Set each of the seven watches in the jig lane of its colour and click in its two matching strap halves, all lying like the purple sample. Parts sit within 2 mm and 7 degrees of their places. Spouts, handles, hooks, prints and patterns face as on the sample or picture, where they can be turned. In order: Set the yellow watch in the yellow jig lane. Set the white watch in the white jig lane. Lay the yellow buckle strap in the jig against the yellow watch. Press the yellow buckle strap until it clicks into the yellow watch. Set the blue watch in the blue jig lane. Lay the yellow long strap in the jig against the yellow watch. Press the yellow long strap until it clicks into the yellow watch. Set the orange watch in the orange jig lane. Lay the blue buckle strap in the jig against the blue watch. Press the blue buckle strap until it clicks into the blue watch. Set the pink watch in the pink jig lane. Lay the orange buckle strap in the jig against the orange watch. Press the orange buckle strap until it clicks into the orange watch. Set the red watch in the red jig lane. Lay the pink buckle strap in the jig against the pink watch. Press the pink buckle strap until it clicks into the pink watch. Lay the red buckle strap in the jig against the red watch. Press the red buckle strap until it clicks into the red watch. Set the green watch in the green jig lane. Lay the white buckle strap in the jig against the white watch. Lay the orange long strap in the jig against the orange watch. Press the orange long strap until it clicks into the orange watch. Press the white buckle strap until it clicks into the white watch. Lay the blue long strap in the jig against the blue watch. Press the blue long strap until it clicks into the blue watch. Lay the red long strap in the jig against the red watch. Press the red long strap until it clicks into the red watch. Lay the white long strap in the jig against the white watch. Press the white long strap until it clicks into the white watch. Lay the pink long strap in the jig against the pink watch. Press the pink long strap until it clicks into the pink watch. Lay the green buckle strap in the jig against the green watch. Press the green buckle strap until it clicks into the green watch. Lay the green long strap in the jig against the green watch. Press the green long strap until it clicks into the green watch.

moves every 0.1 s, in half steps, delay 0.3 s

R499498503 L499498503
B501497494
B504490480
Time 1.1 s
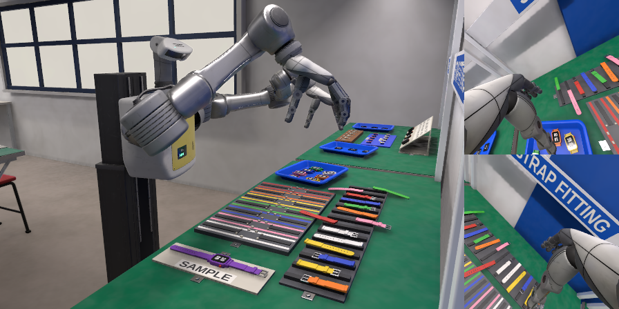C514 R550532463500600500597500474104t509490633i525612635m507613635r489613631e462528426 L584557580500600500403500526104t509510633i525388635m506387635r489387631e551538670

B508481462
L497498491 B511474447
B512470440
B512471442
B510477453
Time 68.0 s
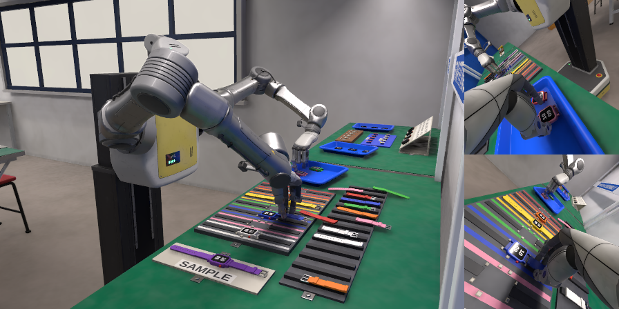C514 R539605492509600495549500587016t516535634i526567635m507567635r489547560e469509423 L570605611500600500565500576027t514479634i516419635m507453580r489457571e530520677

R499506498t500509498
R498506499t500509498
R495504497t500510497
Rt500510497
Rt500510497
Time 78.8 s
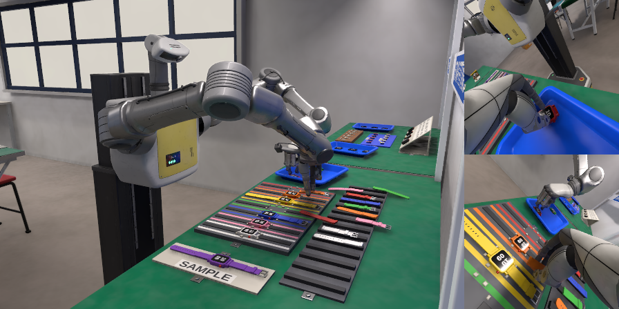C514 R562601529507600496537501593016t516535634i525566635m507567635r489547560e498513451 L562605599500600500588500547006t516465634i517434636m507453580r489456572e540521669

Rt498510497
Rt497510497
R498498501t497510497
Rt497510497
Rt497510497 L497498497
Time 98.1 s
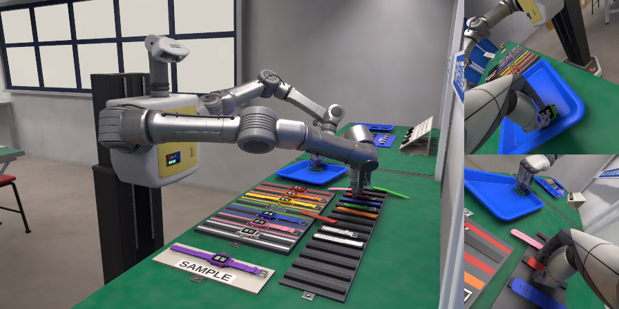C514 R605608540500600500548500587019t516533634i525568635m506568635r489543571e516543485 L590607626499600500565500576005t516466634i517435635m507453580r489457571e538523672

R496496499t501513496i499497498m500497498r500500497 L488502487i499496501e503494495
R492484500t501511497m500496498r500500497 L492500494499500498500
R484468503t501510497i499494499m500495498r500500497 Li499495500
R462454507499500498500t500510498r500500497 L496496501t499504500i498491500
R435452513499500496500t500510498r500500497 L498490499t499508500i499487500
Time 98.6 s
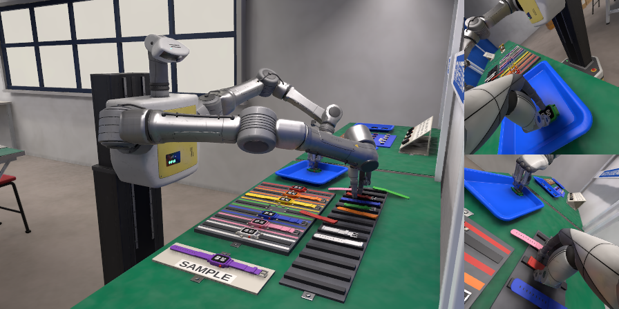C514 R605608540500600500548500587016t516535634i525567635m507567635r489544569e516543486 L587607623499600500565500576005t516466634i517435635m507453580r489457571e537522672

R403464519496500493500t500510497r500501497 L498488499t498510500i499484500
R380482525496500493500t501510497r500501497 L496490499t498511500i500490500
R381504527496500493500t501510497r500501497 L496494501i500497500
R397520525496500495500t500510497r500501497 L498496501
R427530516t500510497
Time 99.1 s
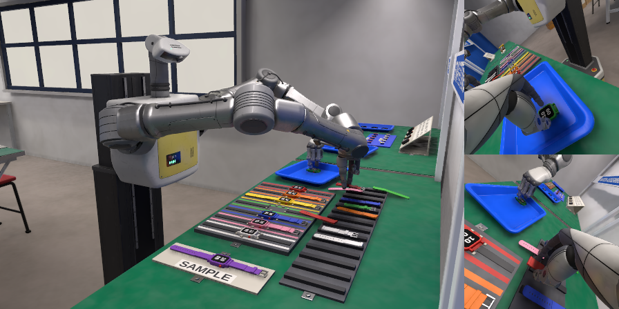C514 R593599543504600498549500587016t516535634i525566635m507567635r489544565e512526474 L587606623500600500565500576019t515473634i516421636m507453580r489457571e536522673

R455528509500500500500t500510497r500501499
R480518502500500500500t500510497r500501499
Rt500510497
Rt500510497
Rt500510497
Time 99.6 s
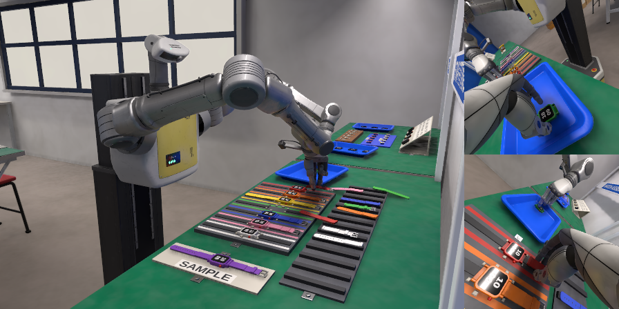C514 R571604548508600495549500587016t516535634i525566636m507567635r489545561e507512470 L587605623500600500565500576028t514480634i516418636m507453580r489457571e536522673

Rt500510497 L498496499
Rt500510497
R498498501t500510497
Rt500510497
R498498501t500510497
Rt500510497
Rt500510497 L498496499
Rt500510497
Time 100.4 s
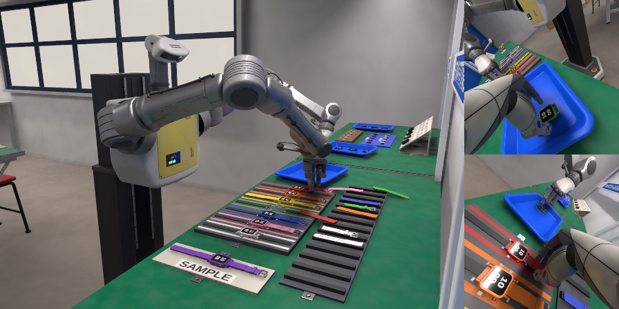C514 R571605548508600495549500587016t516535634i525566636m507567635r489546560e507512471 L587605623500600500565500576028t514480634i516418636m507453580r489457571e536522673

R497498505501498498500t500510497
R494498514505498494500t500510497
R493500517505498494500t500510497
R495504510t500510497
R499506502t500510497
R498506499t500510497
R497504497t500510497
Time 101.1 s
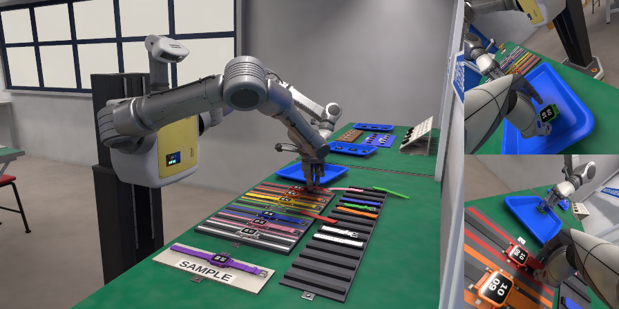C514 R570605551511599498548497588016t516535634i525566636m507567635r489546560e507512471 L587605623500600500565500576028t514480634i516418636m507453580r489457571e536522673

R494502495t500510497i500495498
Rt500510497
R498500499t500510497
R498502501t500505499i499497499m500497499
Rt500499500i499500500m500499500
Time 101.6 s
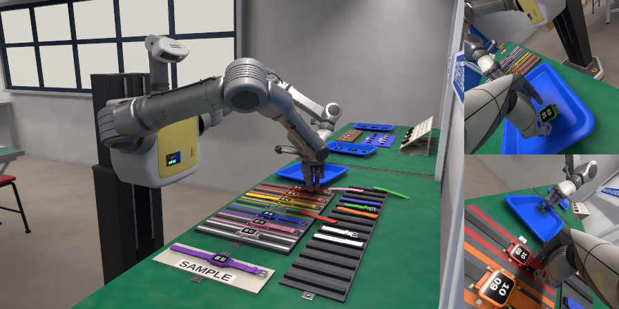C514 R570607551511599498548497588016t516535634i526566635m507567635r489546560e508513471 L587605623500600500565500576028t514480634i516418636m507453580r489457571e536522673

R498500501i500501500m500501500
hold
R498492499t500500499i500501500m500502500
R498482499t500499500i500502500
R495474506506500500500t499495500i500505500m500505500r500500501
